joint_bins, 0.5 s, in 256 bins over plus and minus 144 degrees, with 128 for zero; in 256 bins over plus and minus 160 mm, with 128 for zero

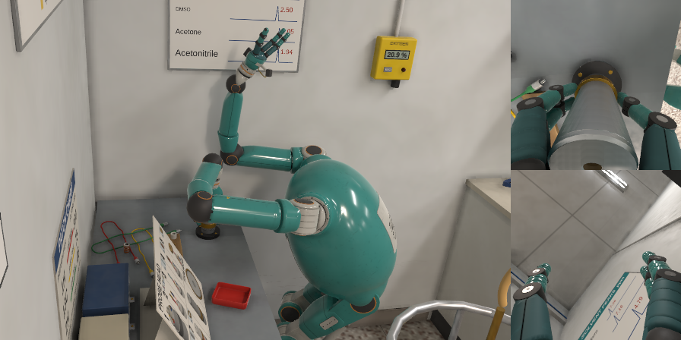R joints 120 12 5 97 -3 26 54, 273 -92 1555, -54 4 84, -33 -93 -17, 126, tips 0 -75 146, 12 74 147, -12 74 147. L joints 120 54 -72 115 -82 92 -79, 440 61 877, 3 1 -100, -97 -24 -3, 54, tips 0 37 146, 12 -34 146, -12 -34 147. Torso joints 347. Base. Camera 50 1701 1872, 13 -90 -42, -98 -17 8

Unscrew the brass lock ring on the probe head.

128 128 128 128 128 128 128 255 128 128 128 128 128 128 128 128 128 130 128 125 126 130 127 184 74 128 121 127 128 134 127 128 134 127 129 128 128 128
